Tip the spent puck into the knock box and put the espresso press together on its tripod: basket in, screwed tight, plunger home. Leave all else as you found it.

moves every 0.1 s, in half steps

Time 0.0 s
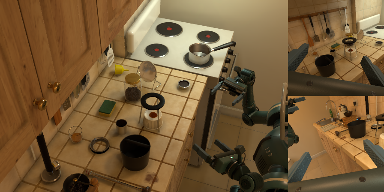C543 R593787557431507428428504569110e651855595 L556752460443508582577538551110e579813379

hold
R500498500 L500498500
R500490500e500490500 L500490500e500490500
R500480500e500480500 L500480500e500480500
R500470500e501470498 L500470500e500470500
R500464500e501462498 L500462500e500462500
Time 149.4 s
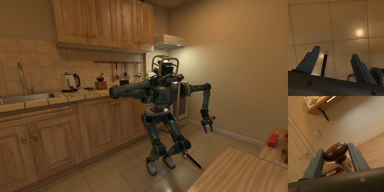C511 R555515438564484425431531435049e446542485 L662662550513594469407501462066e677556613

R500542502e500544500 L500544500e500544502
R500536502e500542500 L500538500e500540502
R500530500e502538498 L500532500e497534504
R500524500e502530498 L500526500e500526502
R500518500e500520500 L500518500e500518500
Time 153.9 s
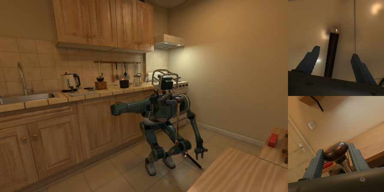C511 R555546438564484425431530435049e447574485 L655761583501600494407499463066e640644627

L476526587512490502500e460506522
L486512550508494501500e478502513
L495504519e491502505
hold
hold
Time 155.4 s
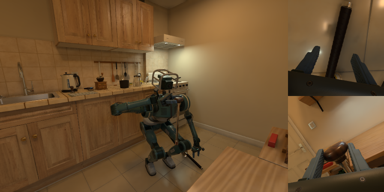C511 R555546438564484425431531435049e447574485 L652765596500600500409500459064e635645629

L494538499
L494550499
L494556497502500500500
L494556497502500500496
L496546499
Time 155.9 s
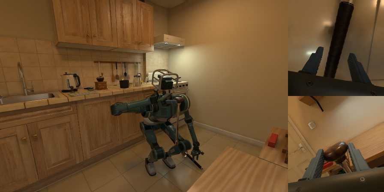C511 R555546438564484425431531435049e447574485 L650778595500600500409500459052e632654618

L498536500
L498530500
L498528500
L500524502
L500522500500502500497
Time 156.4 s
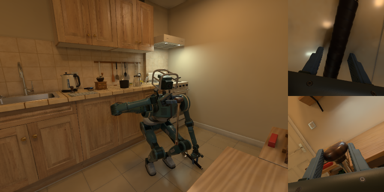C511 R555546438564484425431531435049e447574485 L650787595500600500409500459052e630660606

L500516500
L500510500500500500500
hold
hold
hold
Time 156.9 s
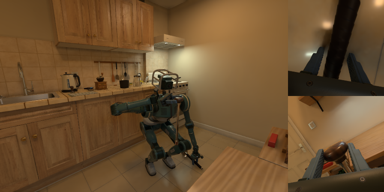C511 R555546438564484425431531435049e447574485 L650789595500600500409500459049e629662600

L500500500500500500462
hold
hold
hold
hold
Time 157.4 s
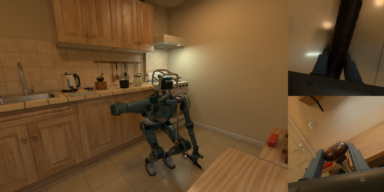C511 R555546438564484425431531435049e447574485 L650789595500600500409500459030e629662600

hold
hold
hold
L500494500
L498488502
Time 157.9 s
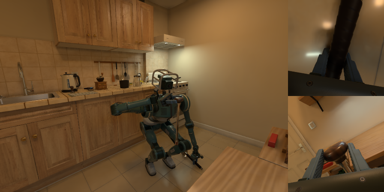C511 R555547438564484425431530435049e447574485 L650789595500600500408500460030e629662602

L499476504496498499500
L495466505
L494456509496498499500
L494450513494496499500
L493444517494496499500
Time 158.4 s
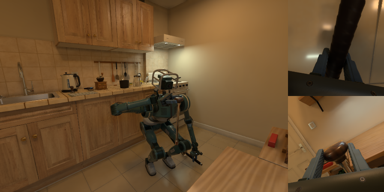C511 R555546438564483425431530435049e447574485 L649781597502600496408501460030e631654619

L491442521494498499500
L488442524494498499500
L488444526492498499500
L485448528492498499500
L485450532492498499500
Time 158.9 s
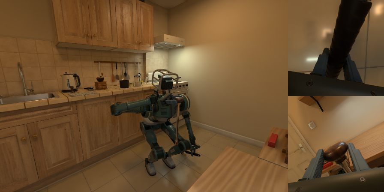C511 R555546438564483425431530435049e447574485 L646764604506599489408501460029e628641637

L483454534488498498500
L483456534483498495500
L482458536479498495500
L482460538477498492500
L480462537477498492500
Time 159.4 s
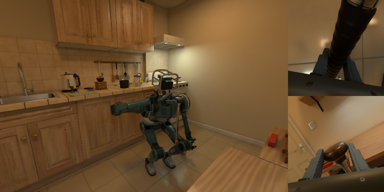C511 R555546438564484425431530435049e447574485 L642754613512596474408501460029e622629648

L479458541477498492500e507460521
L479460543477500492500e522464514
L481468546479500491500e517476507
L480470548479500491500e512490502
L480470551479500491500e512500498
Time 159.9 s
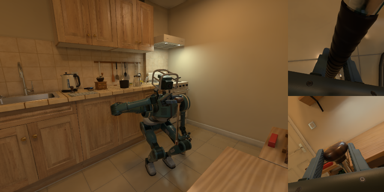C511 R555546438564484425431530435049e447574485 L637744624521586453409500459029e625622651

L480474551479500491500e505510495
L480476548479500491500e493520493
L479472541481500493500e486520496
L485464530481500491500e488514498
L493458517481500491500e494502501
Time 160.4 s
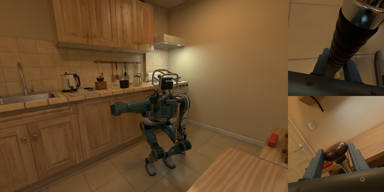C511 R555546438564483425431530435049e447574485 L631736637529570435409500459029e623627649

L500454502483500493500e501490506
L506452487485500494500
L510452475487500494500
L515452470485500494500e532476503
L512456474486500496500e537482498
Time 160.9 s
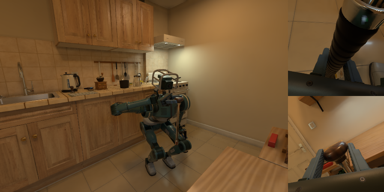C511 R555546438564484425431530435049e447574485 L633725633534558426409500459029e626622651

L509466479490500496500e529486496
L504476486494500497500e518492499
hold
L502492498
hold
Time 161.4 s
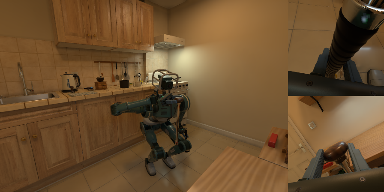C511 R555546438564484425431530435049e447574485 L634720630535554423409500459029e631620650

hold
L498496502
L498496500
L503496492
L506494485e517498495
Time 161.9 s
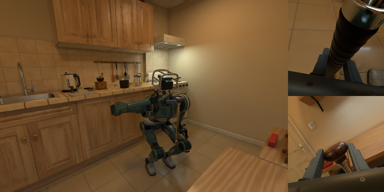C511 R555546438564484425431530435049e447574485 L634720629535554423409500459029e631620650

L515492472498502500500e534496487
L521492459e543494483
L528490440500502502500e559492475
L532490428e566490466
L539488417500502500500e574492455
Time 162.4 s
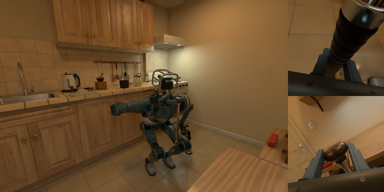C511 R555546438564484425431530435049e447574485 L641719616533555424408500460029e644618644

L542488412500502500500e573492449
L543488408500502502500e562490453
L543486408500502502500e548484463
L543486406500502500500e539480470
L541484405500502500500
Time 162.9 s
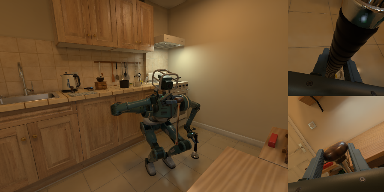C511 R555546438564484425431530435049e447574485 L653718591532558425408500461029e660615633

L539484405
L535482406498502500500
L531480404498502500500
L529478403
L529476403
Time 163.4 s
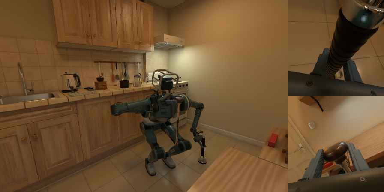C511 R555546438564484425431530435049e447574485 L662714564531559425408500462029e666613625

L530476401498500500500
L528476401
L526474403
L526474403
L525472405
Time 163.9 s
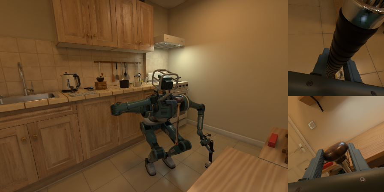C511 R555547438564484425431530435049e447574485 L670710537531559425408500462029e668617620

L525466407
L520458414
L513446419
L506436426
L503424432
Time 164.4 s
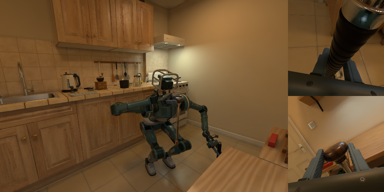C511 R555547438564484425431531435049e447574485 L675699514531559425408500462029e671619612

L498414435
L495410441
L493408442
L495406442
L493404442
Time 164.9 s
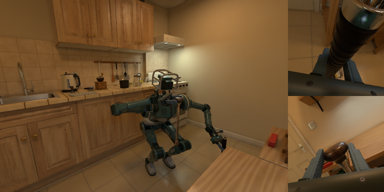C511 R555547438564484425431531435049e447574485 L674677498531559426408500462029e676614604

L493404444
L493402444
L492402450
L488400458
L487398466
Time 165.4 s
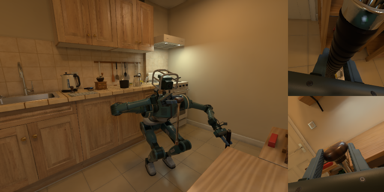C511 R555547438564484425431531435049e447574485 L672652484531559426408500462029e678613596

L486396473
L485392479
L482392485
L481392489
L481390491
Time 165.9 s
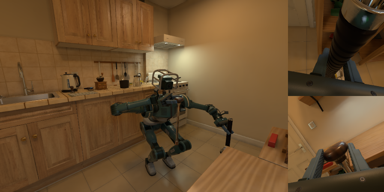C511 R555547438564484425431531435049e447574485 L667625479531559426408500462029e680611586

L481390493
L481392493
L481392491
L481390491
L483398491
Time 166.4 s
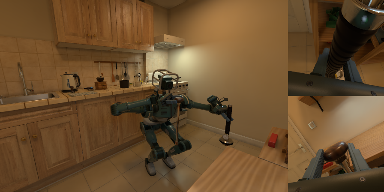C511 R555547438564484425431531435049e447574485 L663600476531559426407500462029e680605570

L485408494
L486424496
L488440496
L492458497
L494470499
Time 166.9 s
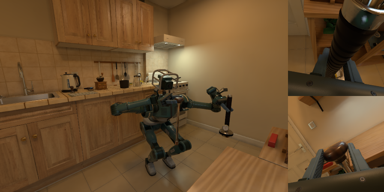C511 R555547438564484425431531435049e447574485 L659580474531559425408500462029e679597558

L498482502
hold
hold
hold
hold
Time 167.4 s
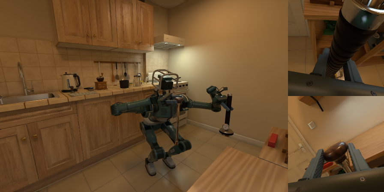C511 R555547438564484425431530435049e447574485 L659578474531558425408500462029e678597558

R498494502 L498490502
R500488502e500492500 L498484502e499492496
R500482502e500484498 L498478502e498484498
R500476502e500476498 L500470502e500476500
R498470500e500470500 L499466504e500470500
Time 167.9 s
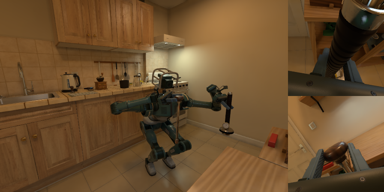C511 R555543438564484425431531435049e447571484 L659575474531558425407500462029e678593557

R498464500e500466500 L499460504e500464500
R500456502e500460500 L498454502e500456500
R500452502e500456500 L498448502e500454498
R498446502e502454500 L500444502e499452496
R498446502e502454500 L500442502e499450496
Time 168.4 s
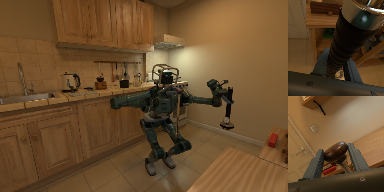C511 R555532438564484425431530435049e447560485 L659563474531559425407500462029e678582557

R498454502e500458500 L497448504e500456498
R500458502e500460498 L497452504e500458498
R500456502e500458500 L498452502e500456500
R500456502e500458500 L500452502e500458500
R500458500e500460500 L500454502e500458500
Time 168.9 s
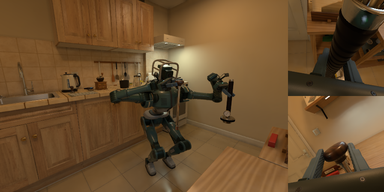C511 R555521438564484425431530435049e447549485 L659552474531558425407500462029e678571556

R498462502e500464500 L500458502e500460500
R498460502e500464500 L497456504e500462500
R498462502e500464500 L497458504e500462500
R500458502e500460500 L498454502e500460500
R500458502e500460500 L500454502e500458500
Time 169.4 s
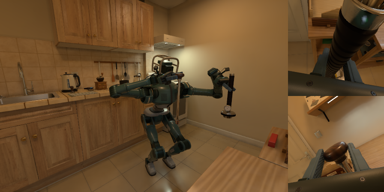C511 R555509438564484425431530435049e447538485 L659541474531558425407500462029e678560556

R500460502e500462500 L500458502e500462500
R498462502e500466500 L497460504e500464500
R498464502e500466500 L497460504e500464500
R498462502e500464500 L497456504e500462500
R500460502e500462498 L500456502e500460500
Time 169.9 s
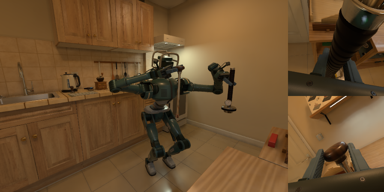C511 R555499438564484425431530435049e447528485 L659531474531558425407500462029e678550556

R500456502e500458498 L500452502e500456498
R498456502e500456500 L498452502e500456500
R498454502e500456500 L497450504e500454500
R498454500e500456500 L497448504e500452500
R500452500e500456500 L499446504e500452498
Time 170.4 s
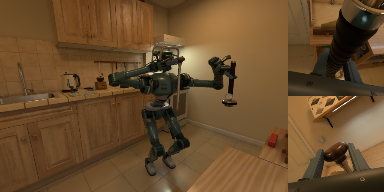C511 R555487438564484425431530435049e447516484 L659519474531559425407500462029e678538556

R498458502e500460500 L500454502e500460500
R497458504e500460500 L498456502e500460500
R498456502e500458500 L498452502e500456500
R500454502e500456500 L497450504e500454500
R500458502e500460500 L497454504e500458500
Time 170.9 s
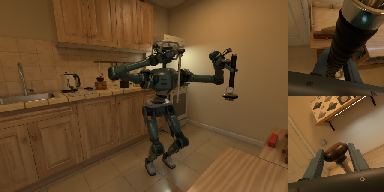C511 R555476438564484425431530435049e447505485 L659507474531558425407500462029e678527556

R500458502e500462500 L497456504e500460500
R498462502e500464500 L500458502e500462500
R498460502e500462500 L500456502e500460500
R498460502e500462500 L497456504e500460500
R498458502e500462500 L497454504e500460498
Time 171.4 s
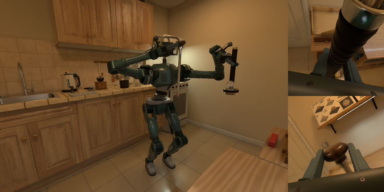C511 R555466438564484425431530435049e447494485 L659498474531558425408500462029e678516557

R498460502e500462500 L497456504e500462500
R500460502e500460500 L498454502e500458500
R500460502e500462500 L498458502e500460500
R498462502e500466498 L499458504e500462500
R498460502e500462500 L499456504e500460500
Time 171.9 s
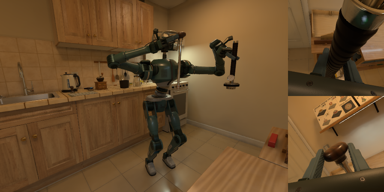C511 R555455438564484425431531435049e447484484 L659487474531559425408500462029e678506557

R497462504e500462500 L497456504e500460500
R499466504e500464500 L497462504e502464502
R498472502e498468500 L498470502e501468504
R498480500e498478500 L500476502e502478502
R498486500 L497480504e502486502
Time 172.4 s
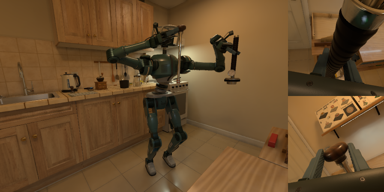C511 R555447438564484425431531435049e447475485 L659479474531558425408500462029e678498557

hold
hold
hold
hold
R497492504 L498488502
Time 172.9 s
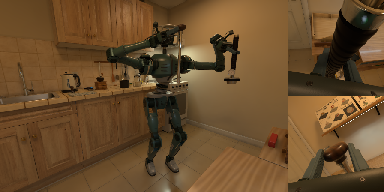C511 R555447438564484425431531435049e447475485 L659479474531558425407500462029e678497557

R499482504e500484500 L498478502e500484498
R500466502e500468498 L499462504e500468500
R498454502e500458498 L499448504e500454500
R498446502e500452500 L497440504e499448496
R498446502e502452500 L497442504e499450496
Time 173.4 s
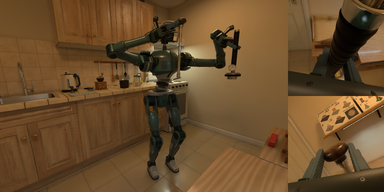C511 R555437438564484425431530435049e447466484 L659469474531559425407500462029e678488557

R498450502e502456500 L497448504e500454498
R497460504e500462500 L499456504e500462500
R499464504e500462500 L500458502e500462502
R498470502e498466500 L498468502e501464506
L497482504
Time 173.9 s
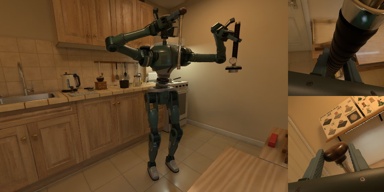C511 R555427438564484425431530435049e447455485 L659459474531558425408500462029e678477557

hold
hold
hold
hold
hold
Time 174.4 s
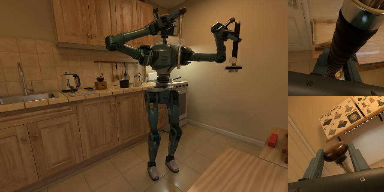C511 R555427438564484425431531435049e447455485 L659459474531558425408500462029e678477557

L497492504 B499500496
B498500489
B497500481
B496500473
B494500466
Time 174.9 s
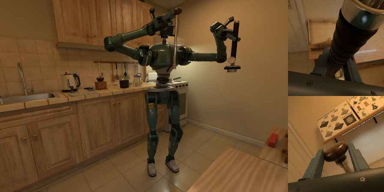C511 R547427439560484421427530438049e442455491 L653458470527558423406500467029e677477552

B493500459
B492500452
B491500445
B490500439
B489500435
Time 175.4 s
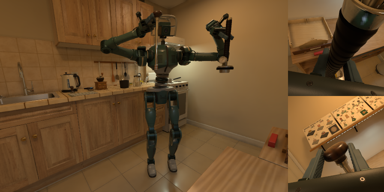C511 R523427444546484413418530451049e426455517 L633459457514558420401500483029e669477532

B488500431
B488500426
B487500423
B487500421
B486500419
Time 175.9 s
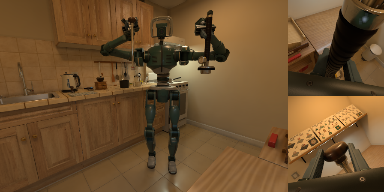C511 R483427465517484403407530479049e414455560 L592459444489558420401500514029e650477506

B486501417
B486501417
B486500418
B487500420
B487500421
